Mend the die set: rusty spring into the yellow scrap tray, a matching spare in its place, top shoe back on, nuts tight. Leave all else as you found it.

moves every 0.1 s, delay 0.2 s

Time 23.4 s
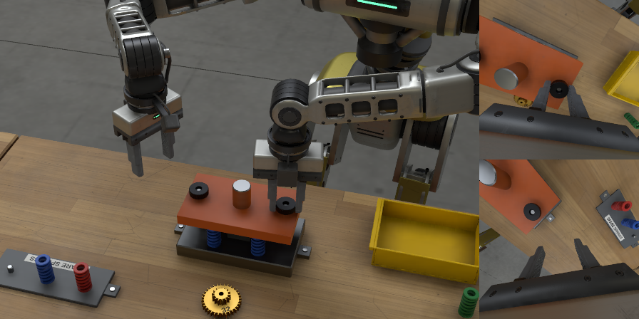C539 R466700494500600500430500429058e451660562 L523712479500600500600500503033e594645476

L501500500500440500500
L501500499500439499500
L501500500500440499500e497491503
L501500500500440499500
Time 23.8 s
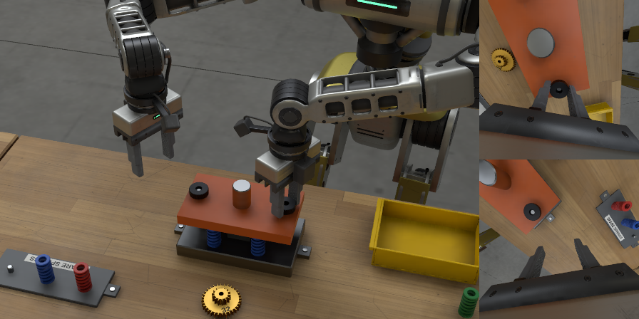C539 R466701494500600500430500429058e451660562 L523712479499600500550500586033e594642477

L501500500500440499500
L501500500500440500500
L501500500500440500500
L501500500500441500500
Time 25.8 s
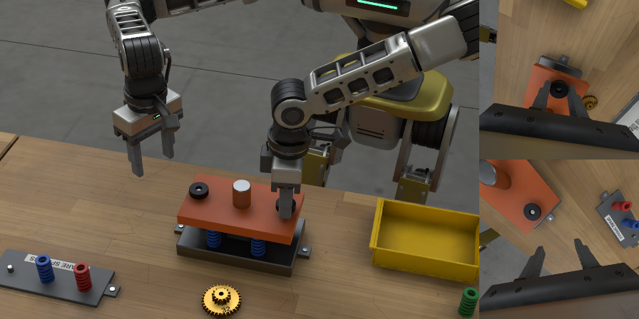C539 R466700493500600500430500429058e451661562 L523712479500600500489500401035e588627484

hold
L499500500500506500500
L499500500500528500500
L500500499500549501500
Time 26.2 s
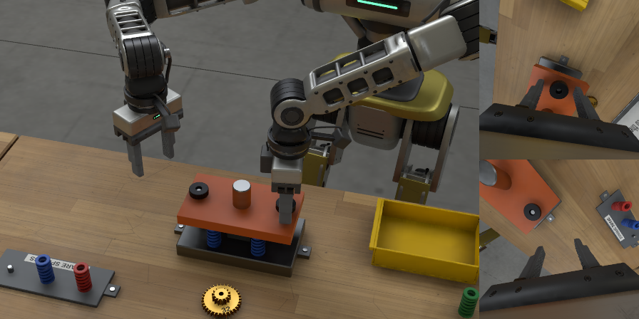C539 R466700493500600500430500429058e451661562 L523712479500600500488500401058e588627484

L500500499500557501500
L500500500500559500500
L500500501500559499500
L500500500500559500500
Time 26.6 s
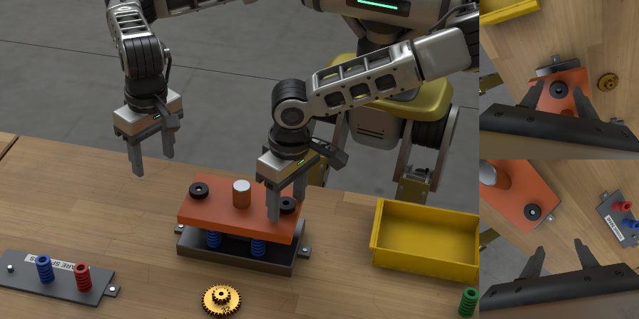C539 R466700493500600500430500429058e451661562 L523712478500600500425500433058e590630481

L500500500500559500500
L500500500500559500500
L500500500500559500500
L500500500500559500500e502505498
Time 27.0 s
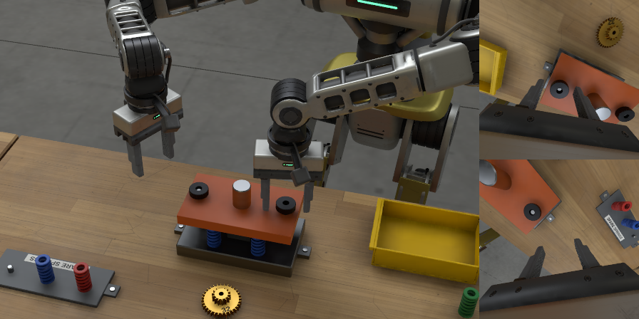C539 R466700493500600500430500429058e451661562 L523712479500600500401500517058e592635479

L500501500500559500500
L500500500500559500500
L500500500500559500500
L500500500500559500500
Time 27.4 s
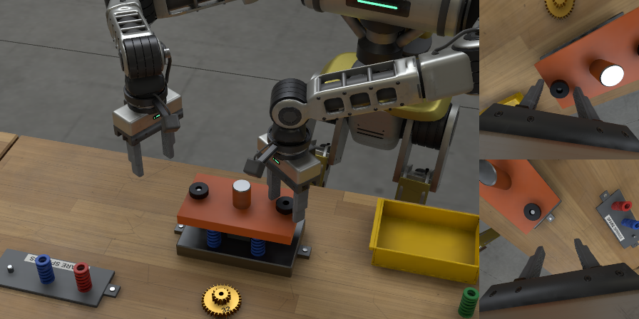C539 R466700494500600500430500429058e451661562 L523712478500600500452500588058e593638478

L500500500500559500500
L500500500501559500500
L500500500500559500500
L500500500500559500500e501504499
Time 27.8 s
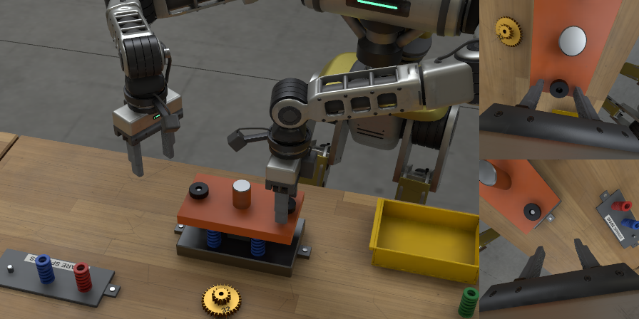C539 R466700494500600500430500429058e451661562 L523712479500600500539500592058e594642477

L500500500500559500500
L500500500500559500500
L500500500500559500500
L500500500500553500460
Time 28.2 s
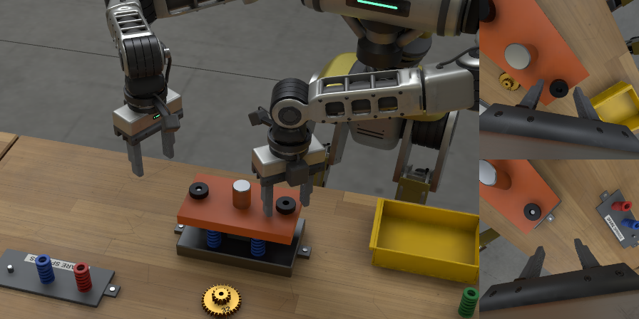C539 R466700494500600500430500429058e451661562 L523712478500600500596500527058e594644476

L500500500500532500460
L500500500500511500460
L501500500500501500490
L501500500500494500490
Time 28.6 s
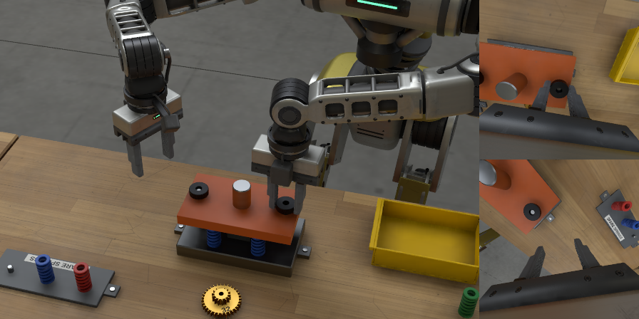C539 R466701494500600500430500429058e451661562 L523712479500600500594500466033e594646476

L501500500500472499490e500495501
L501500500500451499500
L501500500500442500500
L501500500500440500500
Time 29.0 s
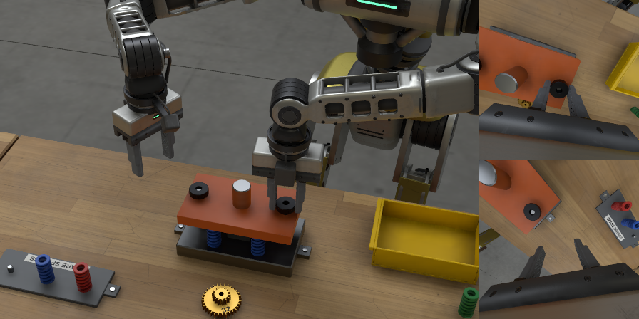C539 R466700493500600500430500429058e451660562 L523712479500600500600500493033e594646476

L501500500500440499500e498494502
L501500500500440500500
L501500500500440500500
L501500500500441500500e498492502
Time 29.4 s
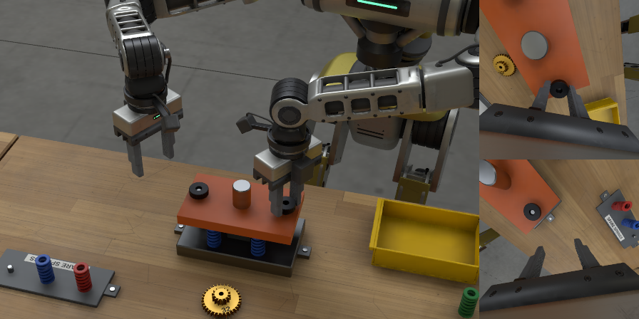C539 R466701494500600500430500429058e451661562 L523712479500600500568500574033e594643476

L501500500500441500500
L501500500501441500500
L501500500501441500500
L501500500500441500500
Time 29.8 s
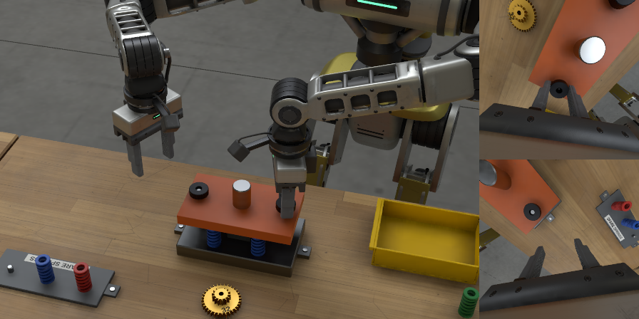C539 R466700494500600500430500429058e451660562 L523712479500600500473500596033e593640477

L501500500500440500500e497489504
L501500500501440500500
L501500499501441500500
L501500499500441500500
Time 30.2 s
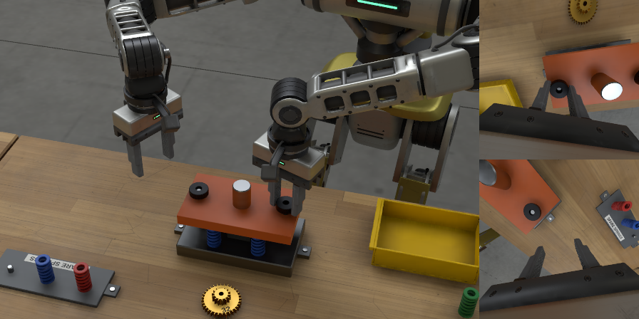C539 R466701494500600500430500429058e451661562 L523712479500600500408500539033e592636479

L501500499500441500500
L501500499500441500500
L501500499500441500500
L501500499500441500500
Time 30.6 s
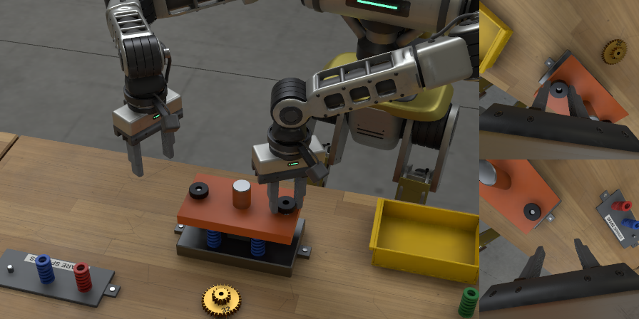C539 R466700494500600500430500429058e451661562 L523712479500600500407500462033e591634480

L501500499500440499500e494487508
L501500499500446499500
L501500499500468500500
hold
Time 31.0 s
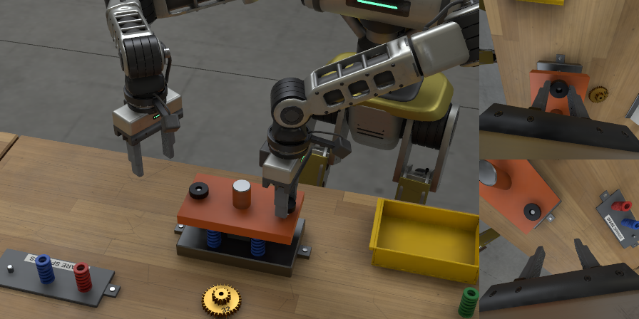C539 R466700494500600500430500429058e451660562 L523712479500600500471500404033e590629482

hold
L501500499500500499525
hold
hold
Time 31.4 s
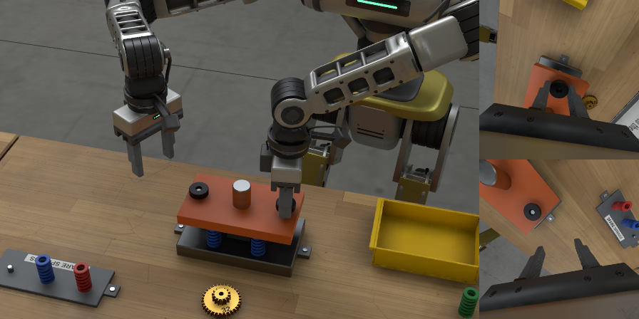C539 R466701494500600500430500429058e451660562 L523712479499600500489500401033e589627484

hold
hold
L500500501500516500500
L500500501500540500500
L500500500500554500500
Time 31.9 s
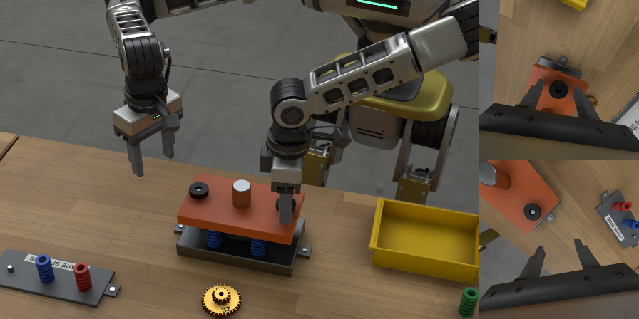C539 R466700493500600500430500429058e451660562 L523712478500600500486500401058e589627484

L500501500500558500500
L500500500500559500500
L500500500500559500500
L500500500500559500500
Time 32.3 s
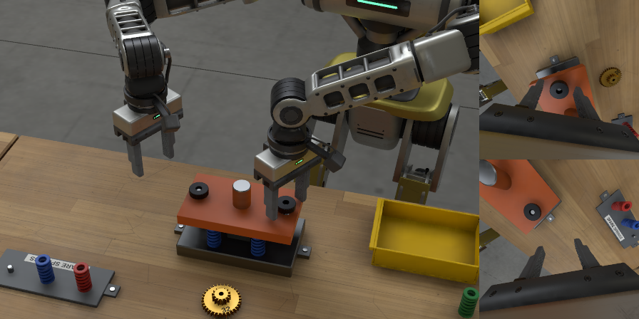C539 R466700493500600500430500429058e451660562 L523712479500600500419500442058e590631481

L500500500500559500500
L500500500500559500500
L500500500500559500500e501506498
L500500500500559500500
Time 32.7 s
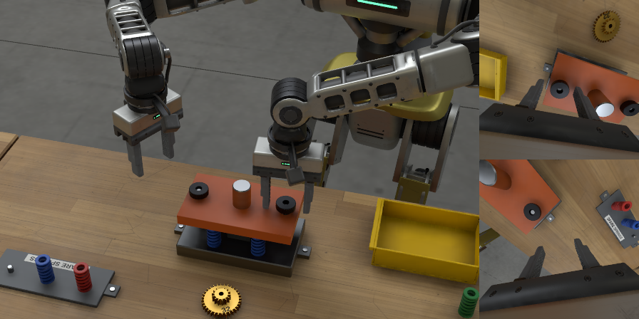C539 R466700494500600500430500429058e451660562 L523712478500600500408500538058e593637478

L500500500500559500500
L500500500500559500500
L500501500500559500500
L500500500500559500500
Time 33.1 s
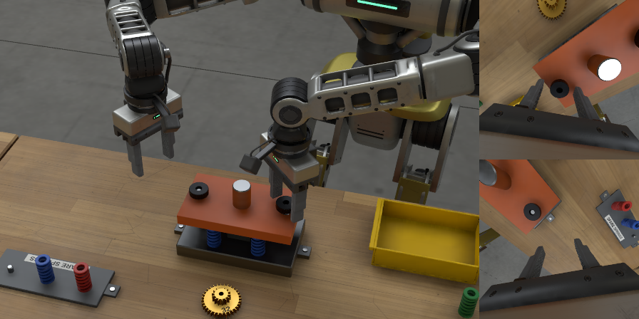C539 R466700494500600500430500429058e451661562 L523712478500600500462500592058e593639478

L500500500500559500500
L500500500500559500500
L500500500500559500500e500504499
L500500500500559500500
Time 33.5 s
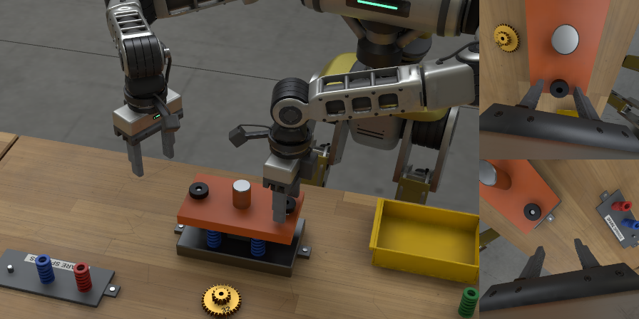C539 R466700493500600500430500429058e451661562 L523712478500600500549500587058e594642477

L500500500500559500500
L500500500500559500500
L500500500500559500460
L500501500500544500460
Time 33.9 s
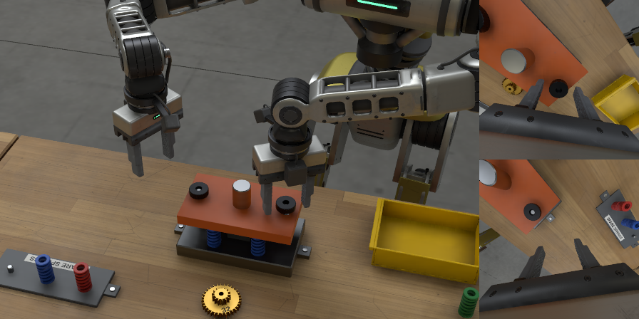C539 R466700493500600500430500429058e451661562 L523712478500600500599500516058e594645476

L500500500500520500460
L501500500500504499490
L501500500500499499490
L501500500500484499490
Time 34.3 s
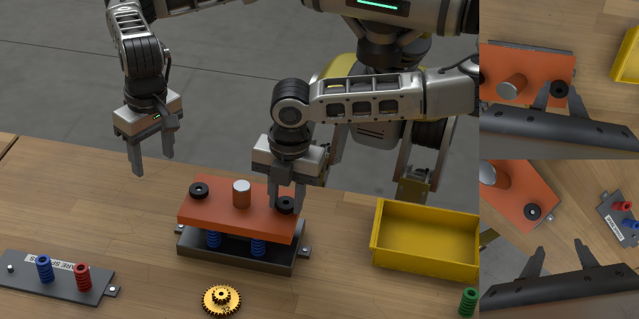C539 R466701494500600500430500429058e451661562 L523712479499600500594501465033e595646476

L501500500500460499500e500494501
L501500500500445499500
L501500500500441499500
L501500500500441499500
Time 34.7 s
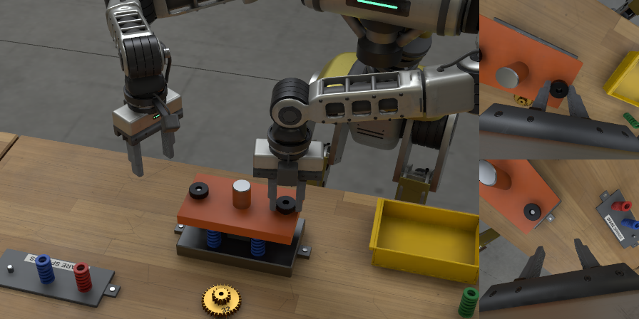C539 R466700493500600500430500429058e451660562 L523712479500600500600500504033e594645476

L501500500500441499500
L501500500500441500500e498492502
L501500500500441500500
L501500500500440499500
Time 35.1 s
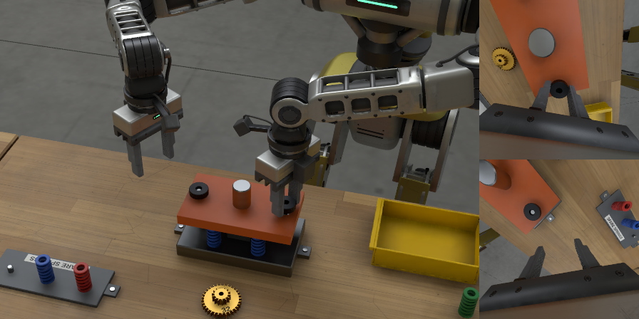C539 R466701494500600500430500429058e451660562 L523712479500600500559500581033e594643476

L501500500500440500500
L501500500500441500500
L501500500501441500500e497491503
L501500500501441500500
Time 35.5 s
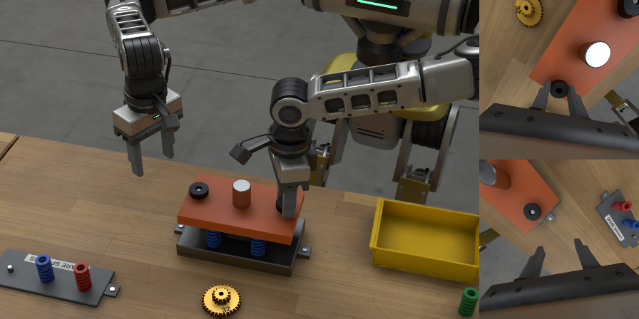C539 R466700494500600500430500429058e451660562 L523712479500600500473500596033e593640477

L501500500500441500500
L501500500500441500500
L501500500500441500500
L501500499500440500500
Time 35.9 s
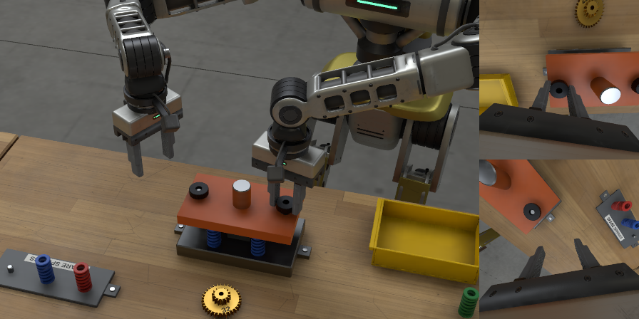C539 R466700494500600500430500429058e451661562 L523712479500600500408500539033e593637478

L501500499500440500500
L501500499500441500500e496488506
L501500499500441500500
L501500499500441500500
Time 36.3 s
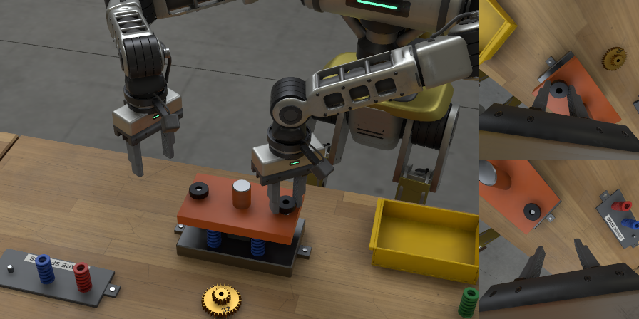C539 R466700494500600500430500429058e451661562 L523712479500600500412500452033e591633480

L501500500500441500500
L501500499500456500500
L501500499500480499500
hold
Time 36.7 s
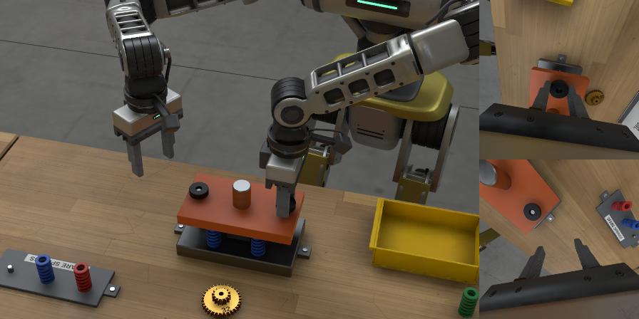C539 R466700494500600500430500429058e451661562 L523712479499600500480500402033e589628483

L501500499500500500500
hold
L501500499500501500526
hold
hold
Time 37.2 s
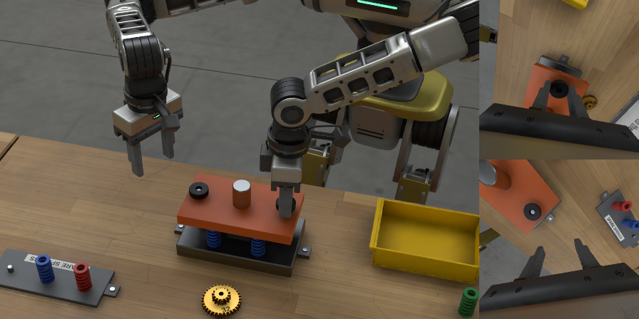C539 R466700494500600500430500429058e451661562 L523712479500600500489500401033e589627484

L500500501500500500500
hold
L499500500500516500500
L499500500500540500500
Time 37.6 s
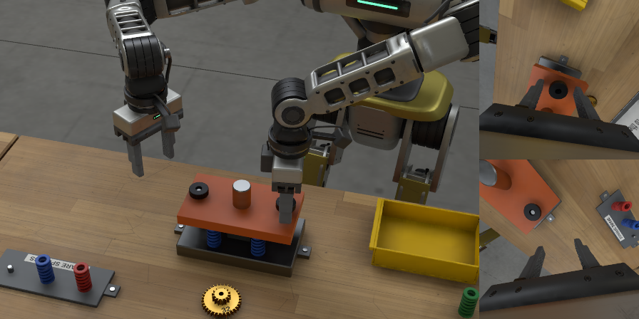C539 R466700493500600500430500429058e451661562 L523712478500600500489500401059e589627483

L500500500500555500500
L501500500500559500500
L500500500500559500500
L500500500500559500500
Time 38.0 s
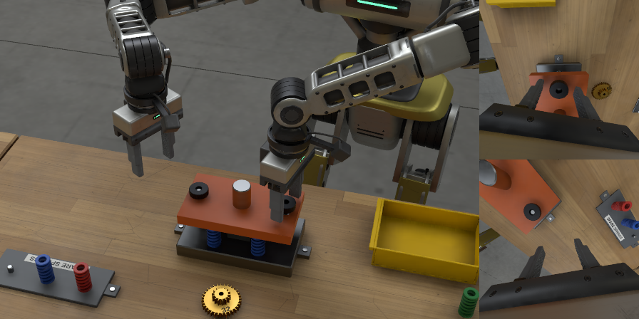C539 R466700493500600500430500429058e451661562 L523712479500600500442500419059e590630482

L500500500500559500500e502506497
L500500500500559500500
L500500500500559500500
L500500500500559500500
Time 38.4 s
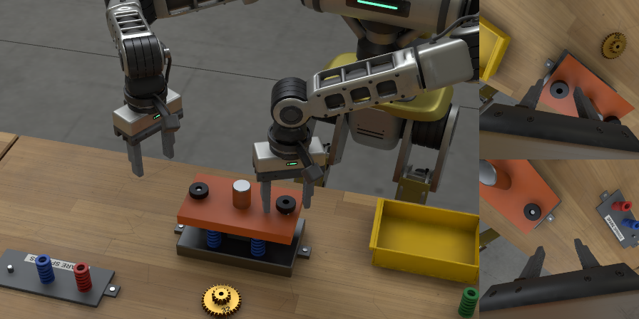C539 R466700493500600500430500429058e451661562 L523712478500600500400500495059e592634480

L500500500500559500500
L500501500500559500500
L500500500500558500500
L500500500500559500500
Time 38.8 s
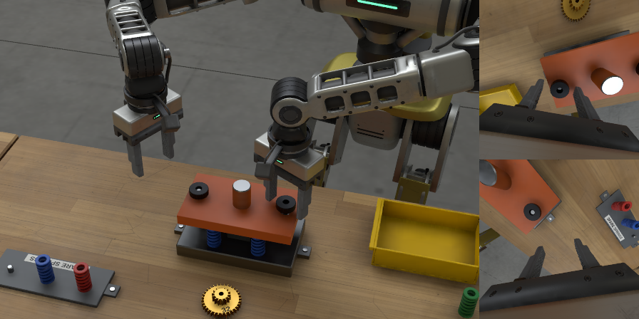C539 R466700493500600500430500429058e451661562 L523712479500600500434500575059e593638478

L500500500500559500500
L500500500500559500500
L500500500500559500500e501503499
L500500500501559500500
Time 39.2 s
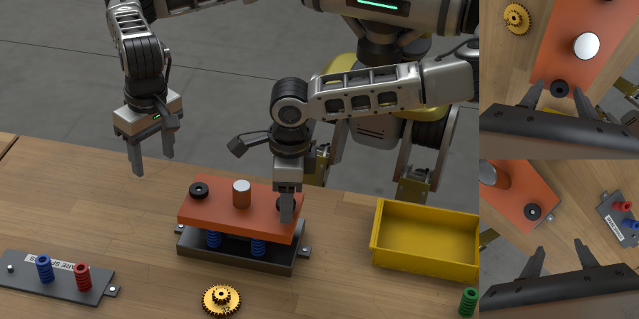C539 R466700494500600500430500429058e451661562 L523712479500600500517500598059e594642477

L500500500500559500500
L500500500500559500500
L500500500500559500500
L500500500500559500460
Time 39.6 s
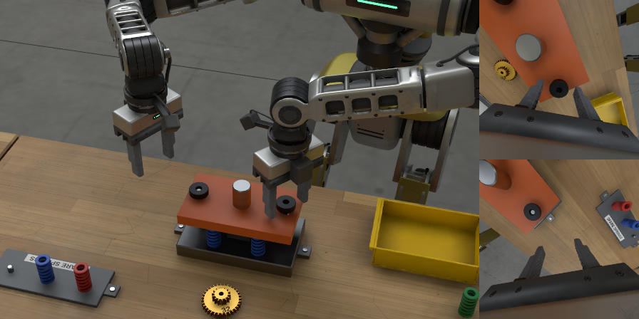C539 R466700493500600500430500429058e451660562 L523712478500600500588500548059e594644476

L500501500500543500460
L500500500500519500460
L501500499500505500490
L501500499500500500490
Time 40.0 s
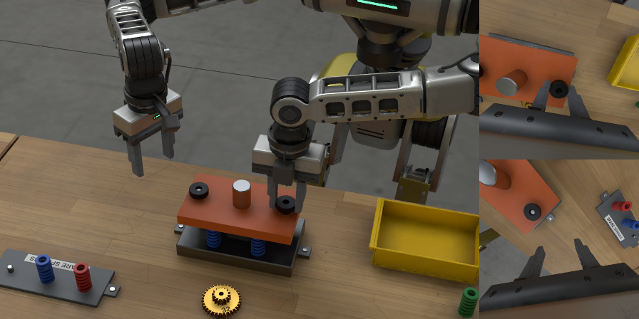C539 R466701494500600500430500429058e451660562 L523712479500600500595500470033e595646476

L501500499500484499490
L501500499500460499500e497493502
L501500499500445500500
L501500499500440500500
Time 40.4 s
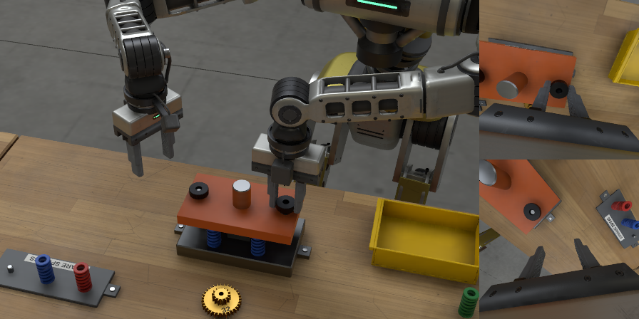C539 R466700494500600500430500429058e451660562 L523712479500600500597500474033e594646476

L501500499500440499500
L501500499500440499500
L501500499500440499500
L501500499500440499500
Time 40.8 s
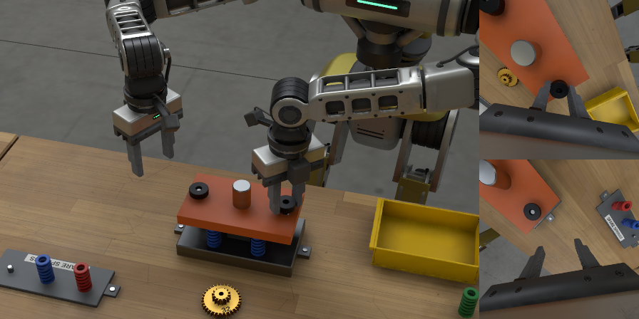C539 R466700494500600500430500429058e451661562 L523712479500600500583500556033e594644476

L501500500499439500500
L501500500499440499500e498490503
L501500500500440499500
L501500500500440500500
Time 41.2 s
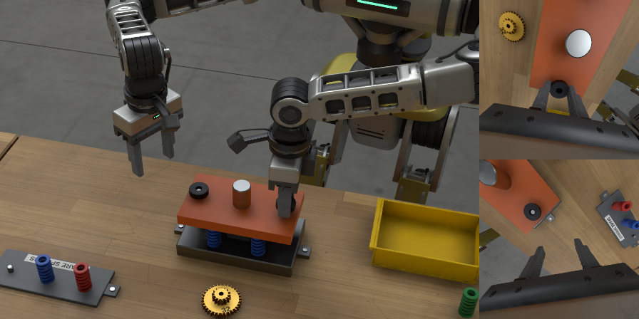C539 R466700493500600500430500429058e451661562 L523711479500600500496500600032e593640477

L501500499500441500500
L501500499500440499500
L501500499500440500500e496490504
L501500499500441500500
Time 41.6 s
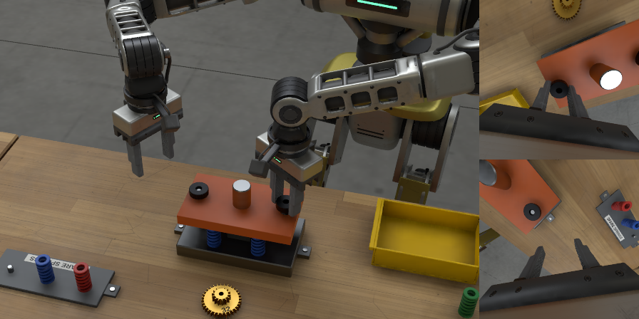C539 R466700494500600500430500429058e451661562 L523711479500600500419500559032e593637478

L501500499500441500500
L501500499500440500500
L501500499500440500500
L501500499500440500500
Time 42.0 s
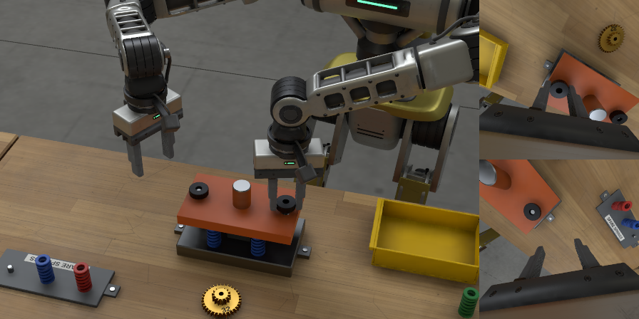C539 R466701494500600500430500429058e451661562 L523711479500600500401500484032e592634480

L501499499500441500500e495486508
L501497499500441500500
L501496499500456500500
L501498500500480500500
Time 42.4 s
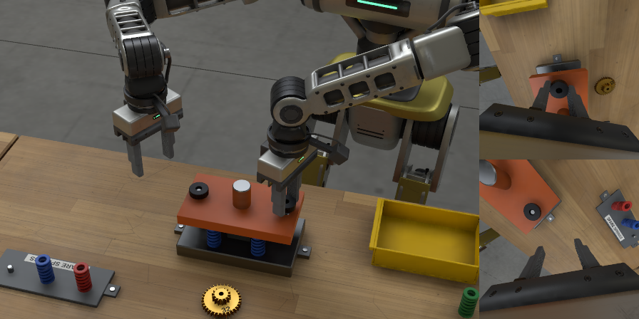C539 R466701494500600500430500429058e451661562 L523711479500600500451500413032e590629482

L500499500
hold
hold
R507500498500501500500 L503494498500502500500
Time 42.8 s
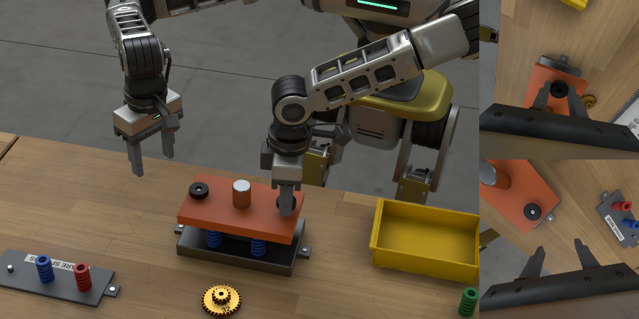C539 R466700493500600500430500429058e451661562 L523710478499600500489500401032e589626484

R517501495500503500500 L507486494500506500500
R531502492500504500500 L519486484500514500500
R542503489500506500500 L532493472500524500500
R539512489500507500500 L540500465500531500500
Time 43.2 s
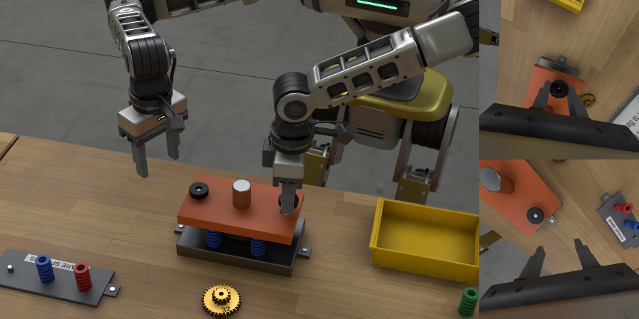C539 R469701492500600500429500430058e451661560 L524708477500600500485500401032e591625483

R526524493500507500500 L542505464500532500500
R512528497500505500500 L536515469500528499500
R504523499 L527529477500522499500
R501514500 L516539486500513500500
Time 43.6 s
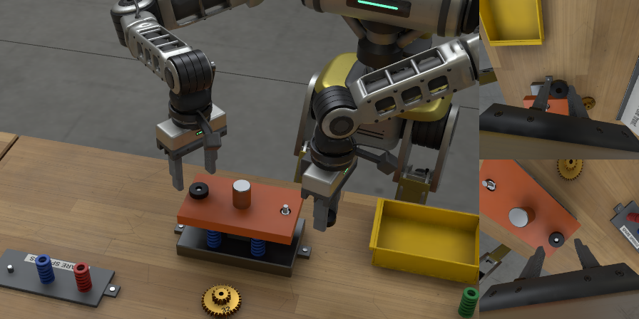C539 R485708488500600501421500438058e456666553 L543708461499600500442500419032e610629476

L507543494499506500500
L502543498
L500539500
L500531500e497522497
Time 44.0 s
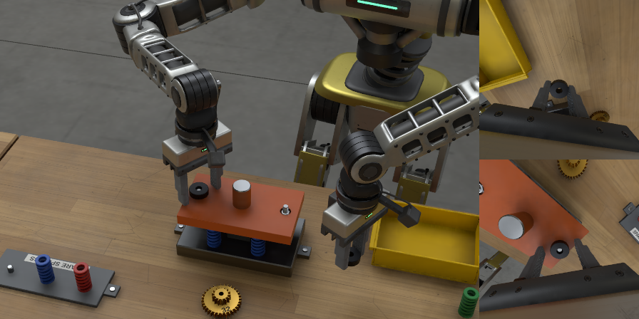C539 R486713488500600500421500439058e456667553 L549725456500600500428500430032e611639472

R500500500 L500521500e500520497
L500511500e500510499
hold
hold
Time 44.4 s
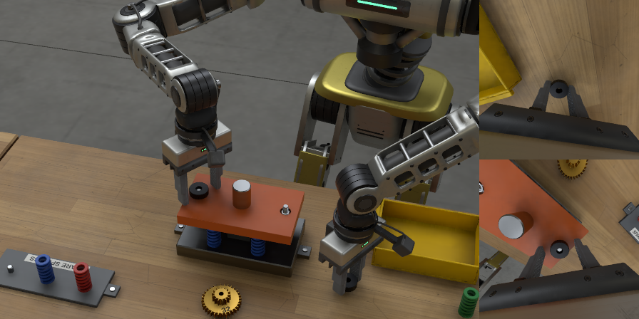C539 R486713488500600500421500439058e456667553 L549737456500600500428500430032e610646471

L500501500
R500500500500501500460 L500501500500500500520
R499500500500501500460
R500500500500500500460
